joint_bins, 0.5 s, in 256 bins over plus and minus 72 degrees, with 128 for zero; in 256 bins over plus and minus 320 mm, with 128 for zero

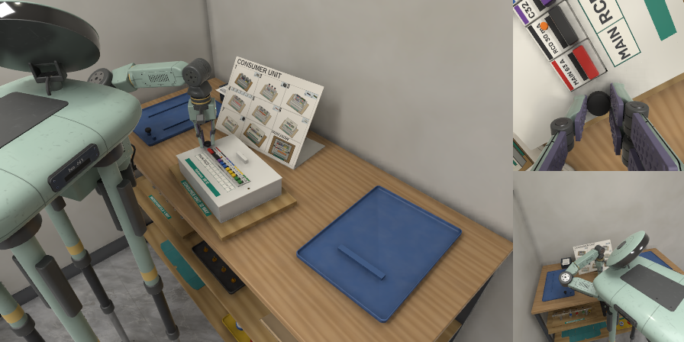R joints -43 106 63 127 61 101 65, 525 -142 120, 0 0 -100, -41 91 0, 23. Torso joints 569. Base. Camera -383 -712 829, 71 31 -63, 37 -93 -4

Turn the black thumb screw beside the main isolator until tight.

126 132 130 128 126 123 196 80 128 128 128 128
